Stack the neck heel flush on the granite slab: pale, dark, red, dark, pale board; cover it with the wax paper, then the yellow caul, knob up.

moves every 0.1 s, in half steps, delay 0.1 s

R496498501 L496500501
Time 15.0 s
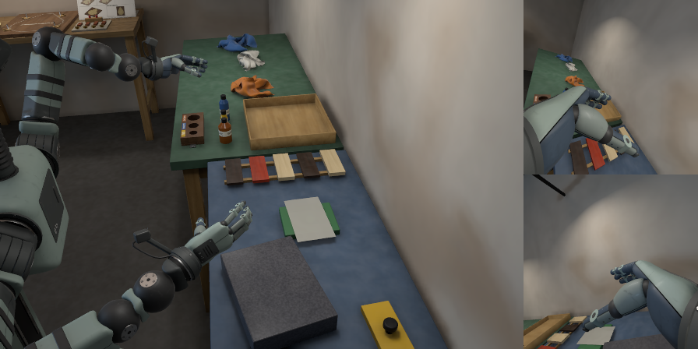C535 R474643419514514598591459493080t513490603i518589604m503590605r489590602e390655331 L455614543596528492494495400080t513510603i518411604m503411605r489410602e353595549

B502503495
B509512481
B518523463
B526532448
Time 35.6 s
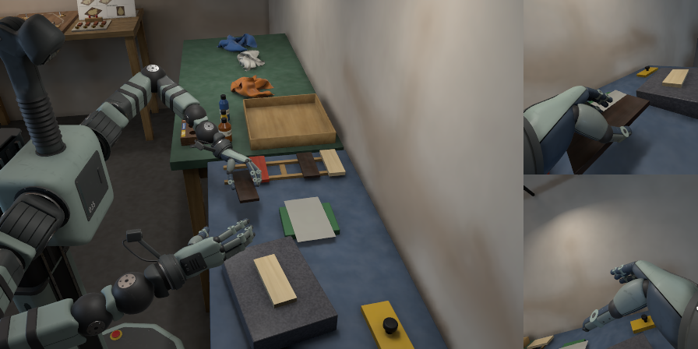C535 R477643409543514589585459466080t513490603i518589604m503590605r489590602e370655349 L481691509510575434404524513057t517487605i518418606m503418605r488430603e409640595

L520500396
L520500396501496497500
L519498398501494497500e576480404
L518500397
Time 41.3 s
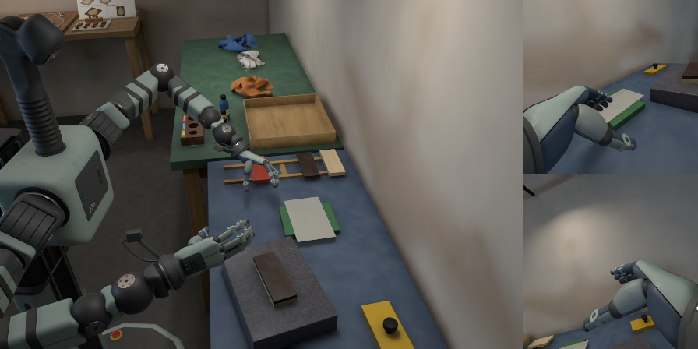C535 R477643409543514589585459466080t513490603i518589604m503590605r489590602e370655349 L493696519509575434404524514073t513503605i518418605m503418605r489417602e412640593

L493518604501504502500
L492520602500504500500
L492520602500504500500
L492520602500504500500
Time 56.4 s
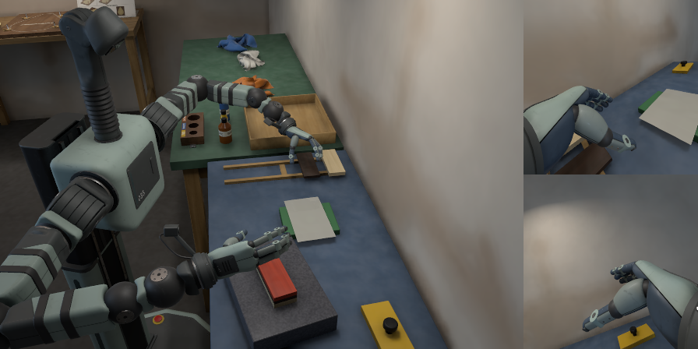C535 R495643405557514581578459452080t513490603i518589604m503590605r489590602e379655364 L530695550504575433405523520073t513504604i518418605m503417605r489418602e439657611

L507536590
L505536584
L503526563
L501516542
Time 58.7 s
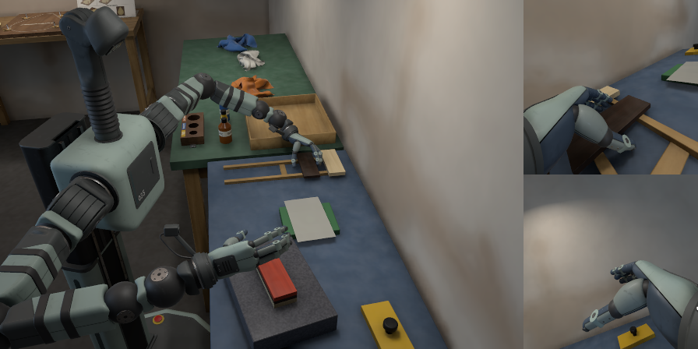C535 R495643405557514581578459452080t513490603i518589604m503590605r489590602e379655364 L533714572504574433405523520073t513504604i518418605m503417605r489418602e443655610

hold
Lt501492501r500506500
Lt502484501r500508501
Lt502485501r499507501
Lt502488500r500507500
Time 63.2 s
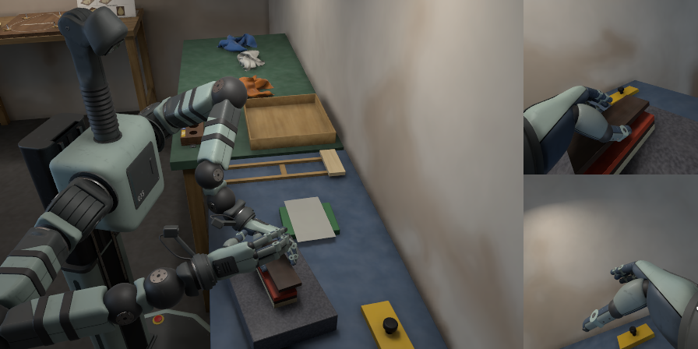C535 R495643404557514581578459452080t513490603i518589604m503590605r489590602e379655364 L501691430519575436403526501056t517486605i518418605m503418605r489429603e475619510

hold
hold
hold
L498500505
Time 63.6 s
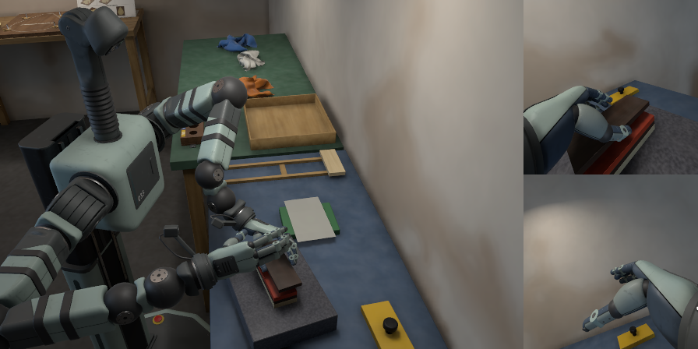C535 R495643404557514581578459452080t513490603i518589604m503590605r489590602e379655364 L501691430519575436403526501056t517486605i518418605m503418605r489429603e475619510

L498500507
hold
hold
hold
L492504501500502500500
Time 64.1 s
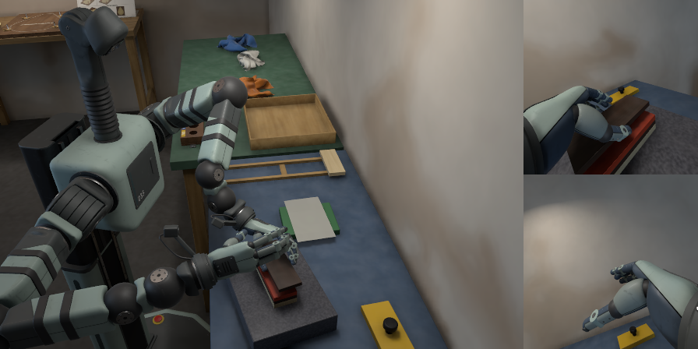C535 R495643404557514581578459452080t513490603i518589604m503590605r489590602e379655364 L501691430519575436403526501056t517486605i518418605m503418605r489429603e475619510

L487510501500504500500
L487514501501504502500
L490512502
L494510502500502500500
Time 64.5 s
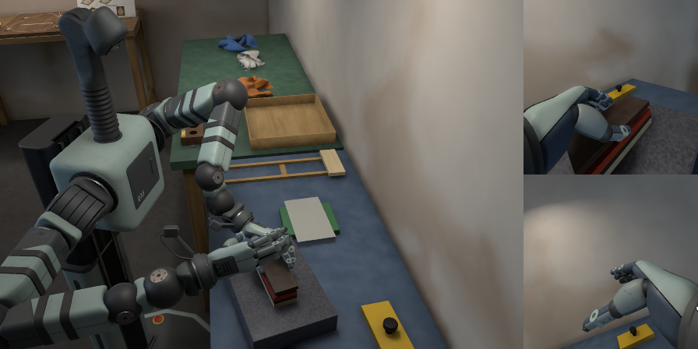C535 R495643404557514581578459452080t513490603i518589604m503590605r489590602e379655364 L499693430517575436403525504056t517486605i518418605m503418605r489429603e476620510

L497508503
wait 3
Lt499497500r500503500
Lt499500500r500501500
Lt500501500i500499500m500499500r500499500
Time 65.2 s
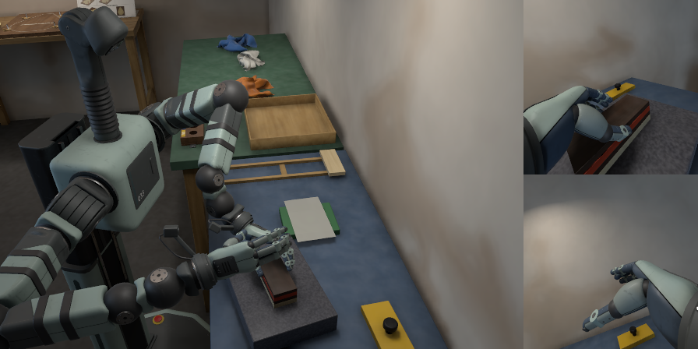C535 R495643404557514581578459452080t513490603i518589604m503590605r489590602e379655364 L499695430517575436403525504057t517487605i518418605m503417605r488428603e476621509

L499496503
L500480504t500501500i500498500m500498500r500499500
L503464514t500501500i500498500m500498500r500498500
L515464544500502500500t500505500i500496499m500495500r500495500
L526476578t498510500i500496499m500495500r501491500
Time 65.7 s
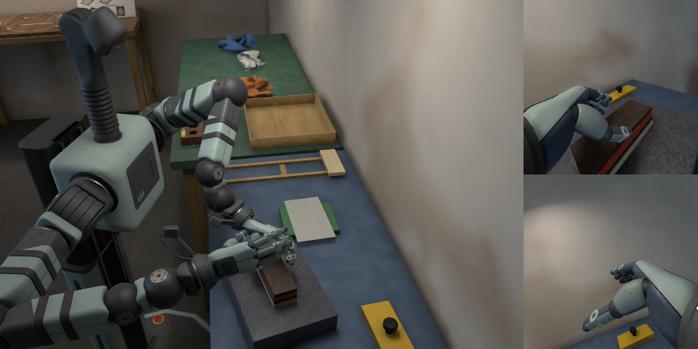C535 R495643404557514581578459452080t513490603i518589604m503590605r489590602e379655364 L499690432517575436403525505061t517489605i518415605m503415605r488426603e476618512

L536488598498504501500t497513500i500498500m500497500
L538498603t497510499m500500499e525500625
L539500605501504502500t498506499i500502501m500502500e518512635
L538500603501504502500t498503499i500502501m500502500r500499499e506518637
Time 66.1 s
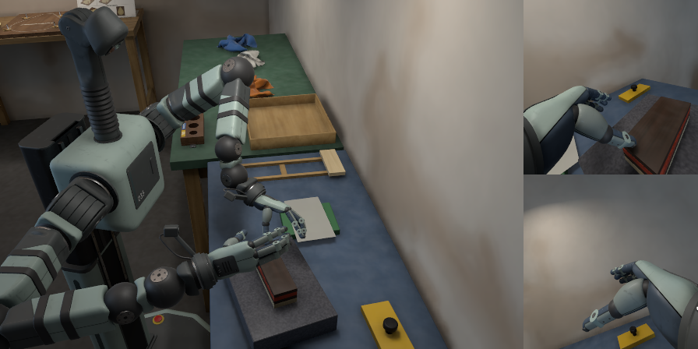C535 R495643405557514581578459452080t513490603i518589604m503590605r489590602e379655364 L507688452515575435403525506077t514502605i518412605m503412605r489418603e480615534

L538500603500504500500i500503500m500503500
L538500603500504500500i500503500m500503500
L538502603498504501500i500502500m500503500
L538502603498504501500i500502500m500503500
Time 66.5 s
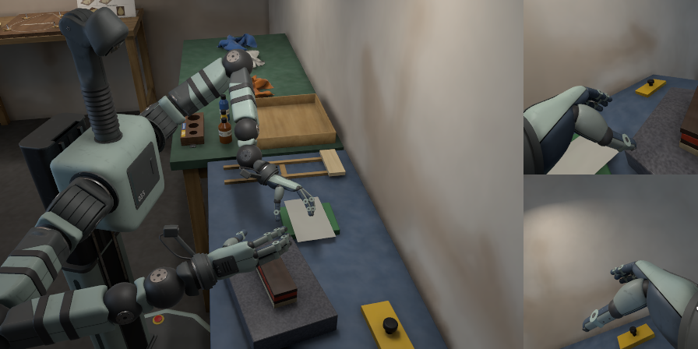C535 R495643404557514581578459452080t513490603i518589604m503590605r489590602e379655364 L516688474513575435403524509075t513504604i518416605m503415605r489417602e478619563

L539500605500504500500
L540500603500504500500
L540500603500504500500
L540502603500504500500
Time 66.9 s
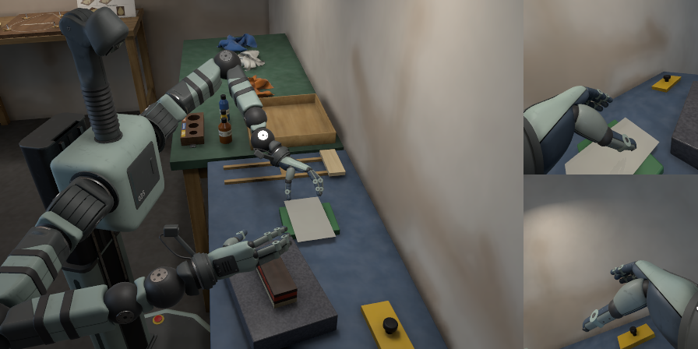C535 R495643405557514581578459452080t513490603i518589604m503590605r489590602e379655364 L524689497511575434404524511073t513504604i518418605m503418605r489417602e469628587

L540506603501504502500
L539510601
L539512601500502500500e465544537
L537516601498504501500e472538528
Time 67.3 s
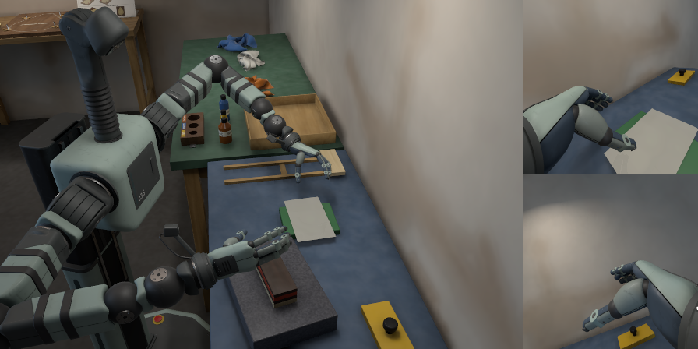C535 R495643405557514581578459452080t513490603i518589604m503590605r489590602e379655364 L533690519509575434404524514073t513504604i518418605m503418605r489417602e458636600

L538522603e479526519
L539522601500502500500
L538526599500504500500
L538528597
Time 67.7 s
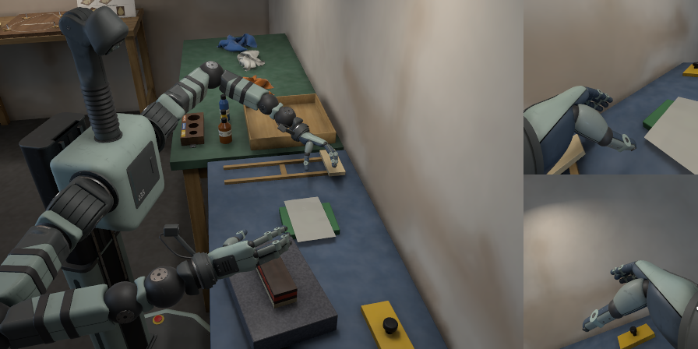C535 R495643405557514581578459452080t513490603i518589604m503590605r489590602e379655364 L542695541507574433404523516073t513504604i518418605m503418605r489417602e453643604

L538528597501502502500
L537526595501502502500
L537524595500504500500
L534524588
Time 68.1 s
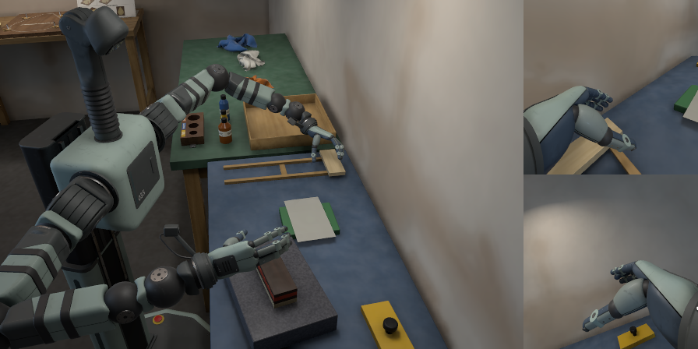C535 R495643405557514581578459452080t513490603i518589604m503590605r489590602e379655364 L550701562505575434404522519073t513504604i518418605m503418605r489417602e457645602

L526518567500502500500
L516512545
L507504523
hold
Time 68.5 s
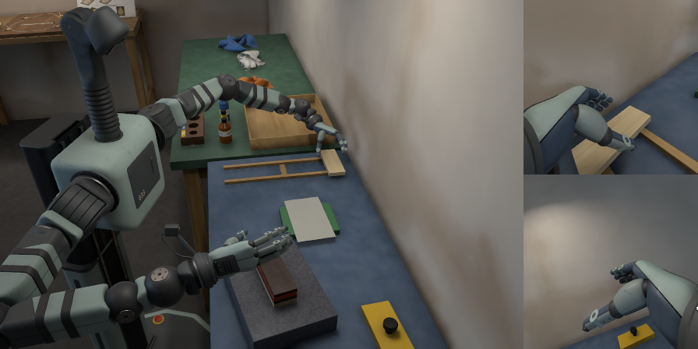C535 R495643405557514581578459452080t513490603i518589604m503590605r489590602e379655364 L555706575503575433405522520073t513504604i518418605m503418605r489417602e464652598

hold
hold
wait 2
L496498500
L495498498
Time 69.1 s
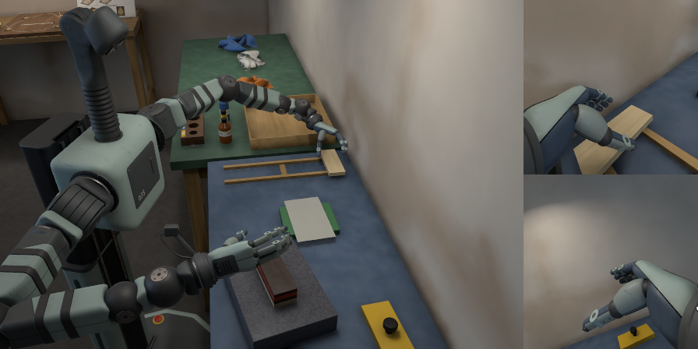C535 R495643405557514581578459452080t513490603i518589604m503590605r489590602e379655364 L555705575503575433405522520073t513504604i518418605m503418605r489417602e465653597

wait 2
L497498499
hold
L497504499
L495516498
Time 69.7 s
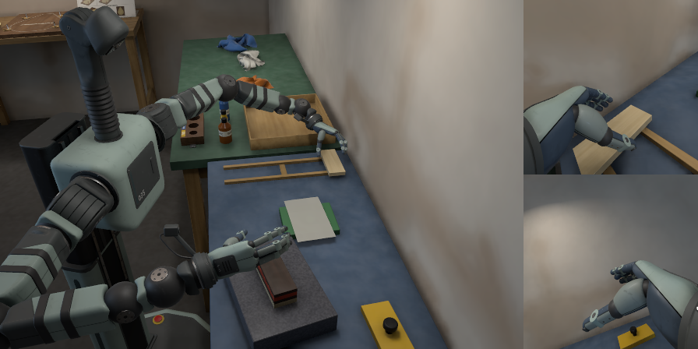C535 R495643405557514581578459452080t513490603i518589604m503590605r489590602e379655364 L555706575504575433405522520073t513504604i518418605m503418605r489417602e464652597

L495524498
L497524497
L497524499
L497520499
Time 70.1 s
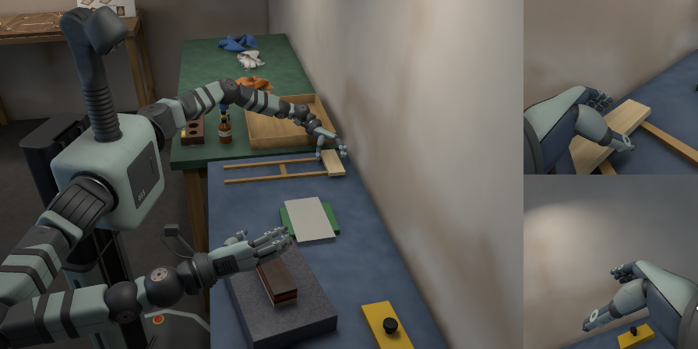C535 R495643405557514581578459452080t513490603i518589604m503590605r489590602e379655364 L555711574503575433405522520073t513504604i518418605m503418605r489417602e465655597

L497514499
hold
hold
hold
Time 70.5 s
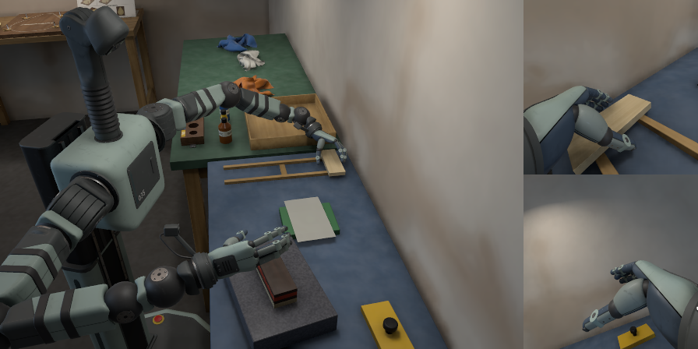C535 R495643405557514581578459452080t513490603i518589604m503590605r489590602e379655364 L555714574504575433405522520073t513504604i518418605m503418605r489417602e466658596

hold
Lt501493500r500506500
Lt502486501r499508501
Lt502485501r499508501
Lt502487500r500507500
Lt501491499r501507500
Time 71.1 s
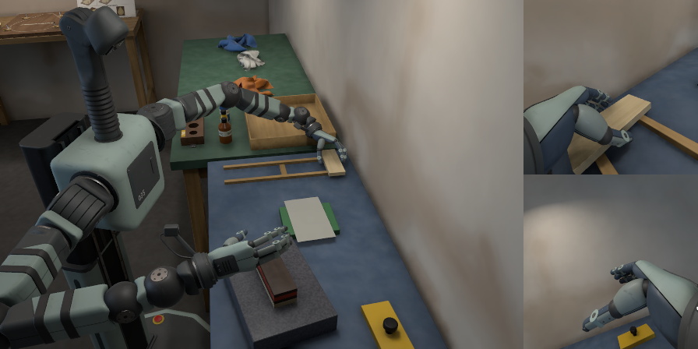C535 R495643405557514581578459452080t513490603i518589604m503590605r489590602e379655364 L555714574504575433405522520061t514492605i518418605m503418605r488424603e466658596

Lt501494499r501507500
Lt500494499r501507500
hold
hold
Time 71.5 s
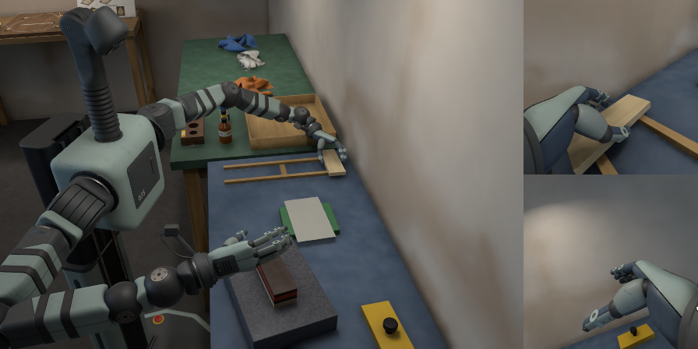C535 R495643405557514581578459452080t513490603i518589604m503590605r489590602e379655364 L555714574504575433405522520056t516487605i518418605m503418605r489428603e466658596

L497480499
L497458499
L497430499
L496408500
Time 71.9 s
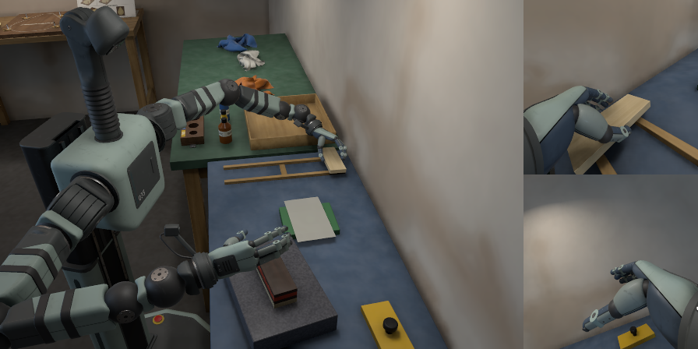C535 R495643405557514581578459452080t513490603i518589604m503590605r489590602e379655364 L555710574503575433405522520056t516487605i518418605m503418605r489428603e465655597

L493396492
L489398476
L479416450500498500500e462450517
L467440425
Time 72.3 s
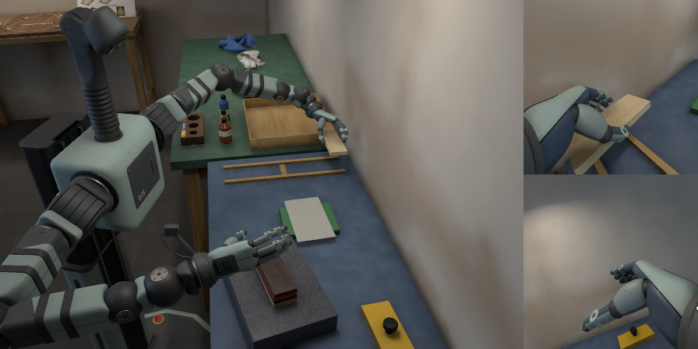C535 R495643405557514581578459452080t513490603i518589604m503590605r489590602e379655364 L554690572503574433405522520056t516487605i518418605m503418605r489428603e460642600

L460468408499498498500
L458486403501496497500
L457496401502496499500
L456496399500496500500
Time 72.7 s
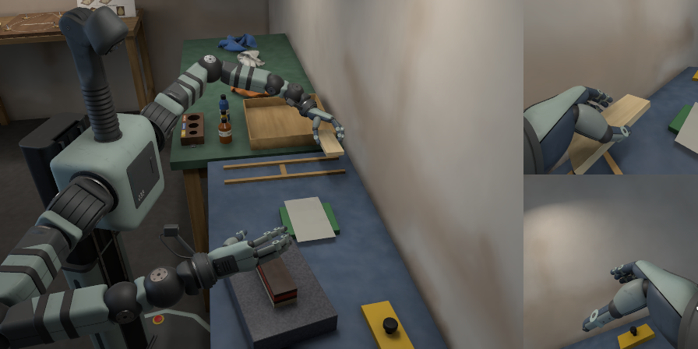C535 R495643405557514581578459452080t513490603i518589604m503590605r489590602e379655364 L547682554506575434404523517056t516487605i518418605m503418605r489428603e452637604

L457500401500496500500
L457498401499496498500
L456498399
L457498401499496498500
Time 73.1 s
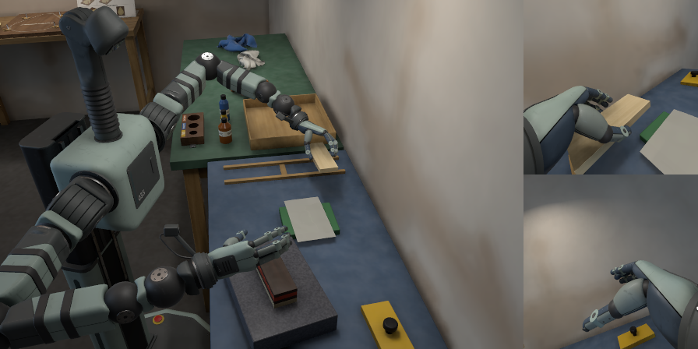C535 R495643405557514581578459452080t513490603i518589604m503590605r489590602e379655364 L538682532508575434404523514056t516487605i518418605m503418605r489428603e451635603

L460500402
L460498402500496500500e541466456
L458498403500496500500
L457498401499496498500
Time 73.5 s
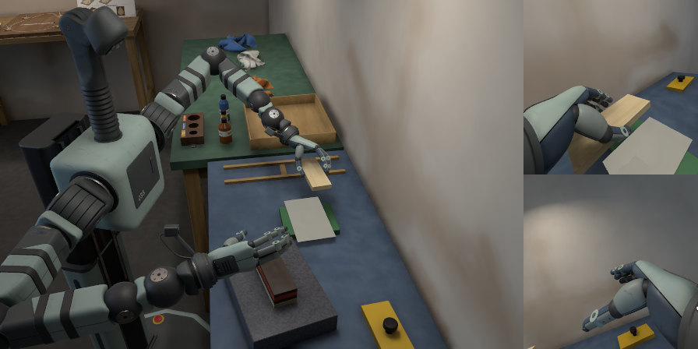C535 R495643405557514581578459452080t513490603i518589604m503590605r489590602e379655364 L530683510510575434403523512056t516487605i518418605m503418605r489428603e458628596

L458498403499496498500
L458500403499496498500
L458500403501496497500
L460498402502496499500
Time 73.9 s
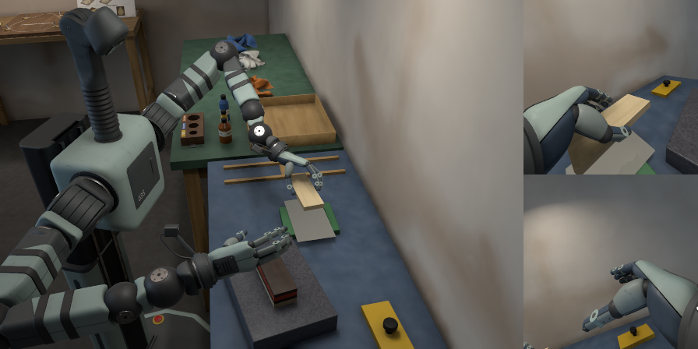C535 R495643405557514581578459452080t513490603i518589604m503590605r489590602e379655364 L521683489513574434403524509056t516487605i518418605m503418605r489428603e469618580

L461500404500496500500
L460502402499496498500
L458504403499496498500e509478363
L459504404500496500500e498488363
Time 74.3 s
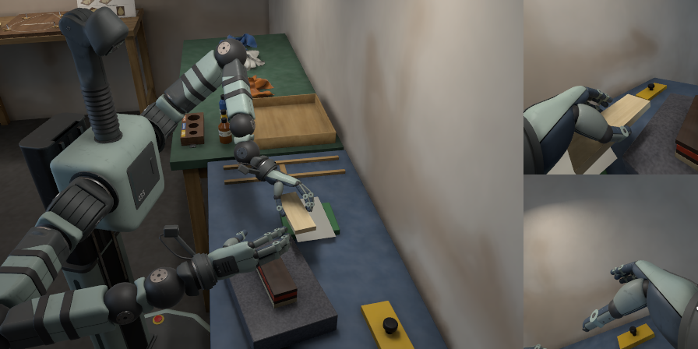C535 R495643404557514581578459452080t513490603i518589604m503590605r489590602e379655364 L513683467515575435403525506056t516487605i518418605m503418605r489428603e475609553

L459508404500494500500e488498365
L459510406
L460510408499496498500
L463508416499496498500
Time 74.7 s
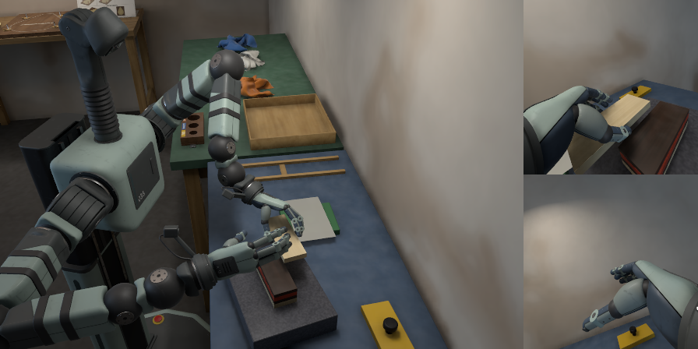C535 R495644404557514581578459452080t513490603i518589604m503590605r489590602e379655364 L505686445517575436403525504056t516487605i518418605m503418605r489428603e473608524

L471506436
L482504460500498500500
L492500484
hold
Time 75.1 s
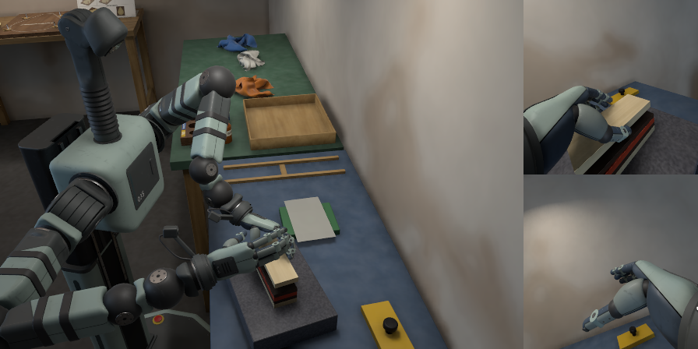C535 R495643404557513581578459452080t513490603i518589604m503590605r489590602e379655364 L499687430519575436403525502056t516487605i518418605m503418605r489428603e468611508

hold
hold
hold
hold
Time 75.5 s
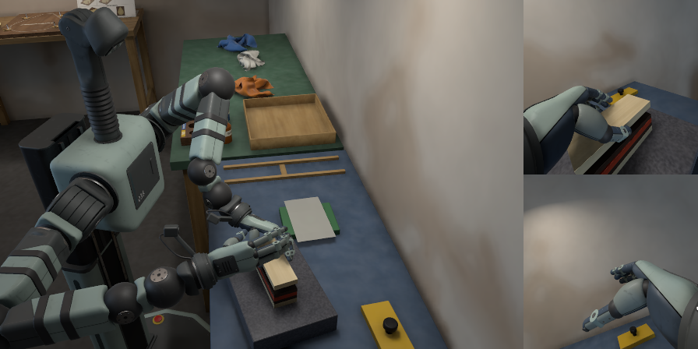C535 R495643405557514581578459452080t513490603i518589604m503590605r489590602e379655364 L499687430519575436403525501056t516487605i518418605m503418605r489428603e468611507

L500498504
hold
hold
hold
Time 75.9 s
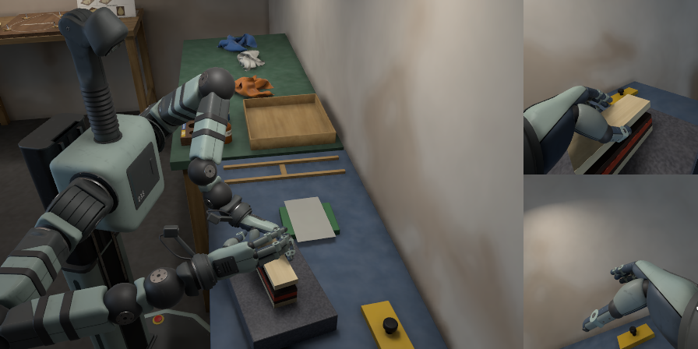C535 R495643404557514581578459452080t513490603i518589604m503590605r489590602e379655364 L499687430519575436403525501056t516487605i518418605m503418605r489428603e468611507

L497506503
L495514504
L497516503498502501500
L497512503
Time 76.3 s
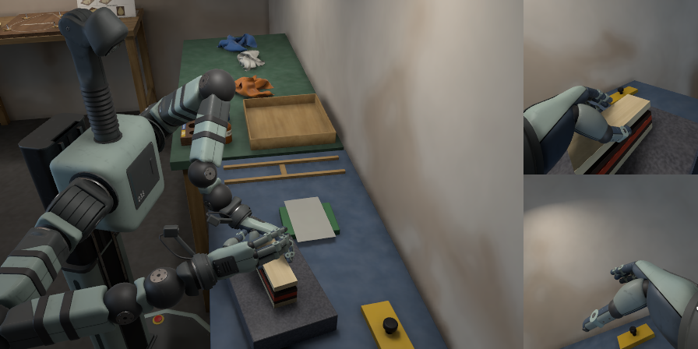C535 R495643404557514581578459452080t513490603i518589604m503590605r489590602e379655364 L498689430519575436403525502056t516487605i518418605m503418605r489428603e468612507

L497508503
L497508503
hold
hold
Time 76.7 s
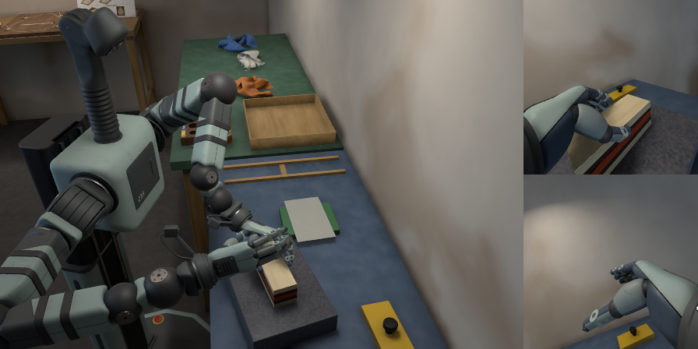C535 R495643404557514581578459452080t513490603i518589604m503590605r489590602e379655364 L498692430518574436403525502056t517487605i518418605m503418605r489428603e469614506

hold
Lt499497500r500503500
Lt500501500r500501500
Li500499500m500499500r500499500
L499496503
L499484503t500501500i500498500m500498500r500499500
L499472503i500498500m500498500r500498500
L497466503t500506500i500495499m500495500r500495500
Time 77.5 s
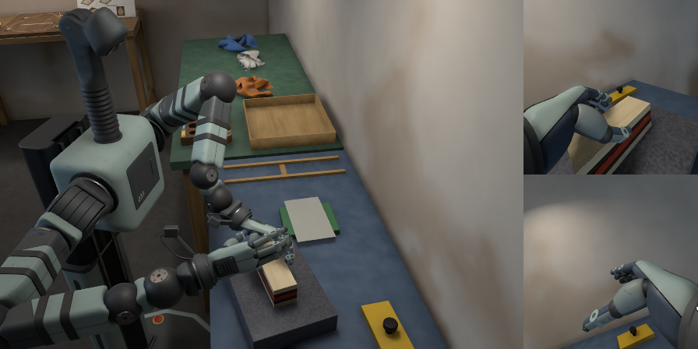C535 R495643404557514581578459452080t513490603i518589604m503590605r489590602e379655364 L499690430518574436403525502059t517488605i518416605m503416605r488427603e469613507

L497470503t498511500m500495500r501491500
L497480503t497513500i500498500m500497500
Li500501501m500501500
Lt498505500
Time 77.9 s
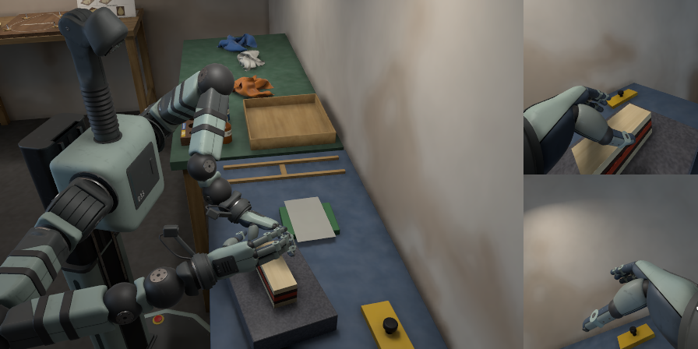C535 R495643404557514581578459452080t513490603i518589604m503590605r489590602e379655364 L498685430518574436403525502076t515500605i518412604m503412605r489418603e468610509

Li500503501m500502500
Lm500502500
Lt499501500i499500500m500507500r500501499
Lt499503499i498498499m500527494r500516498
Lt499505499i496497499m501543476r501538486
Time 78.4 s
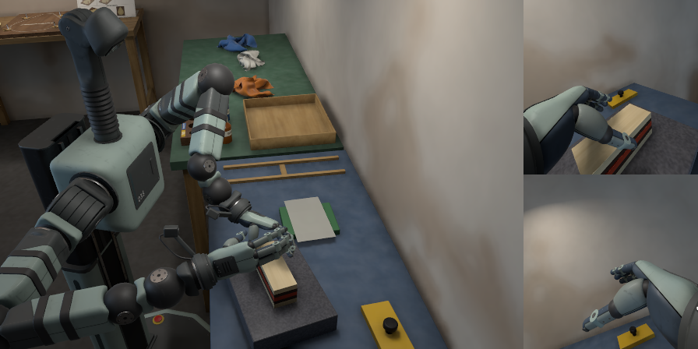C535 R495643404557514581578459452080t513490603i518589604m503590605r489590602e379655364 L498685430518574436403525502075t513503605i518415606m503416605r489418603e468610509

Lt500506498i496496498m502538462r502544466
Lm502521469r502529458
Lm501506484r501510469
Lm500502494
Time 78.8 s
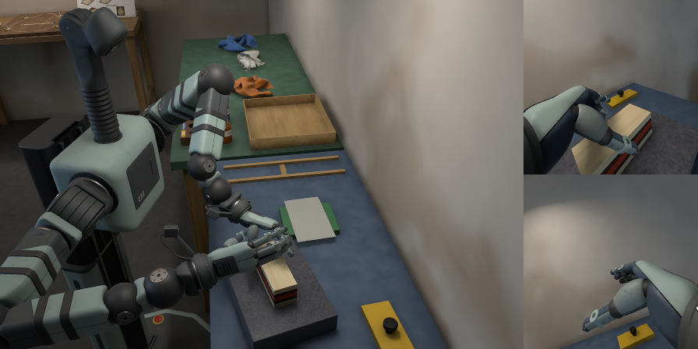C535 R495643404557514581578459452080t513490603i518589604m503590605r489590602e379655364 L498685430518574436403525502058t513509603i513414605m505462570r491465570e468610509

Lt500501500m500500495
hold
hold
hold
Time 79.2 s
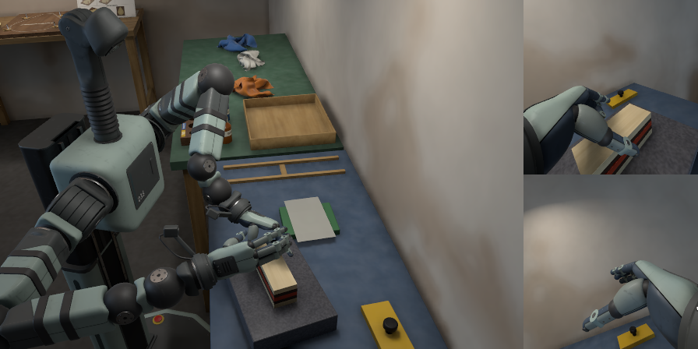C535 R495643404557514581578459452080t513490603i518589604m503590605r489590602e379655364 L498685430518574436403525502059t513511603i513414605m505463562r491466556e468610509

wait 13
Lt500497501i500501500
L502498512498496505500t500491501i500504500
L505498524497490510500t500489501i500506500
L510500541495486515500t500488500i500507499
L512498553493482520500t500489500i500507499
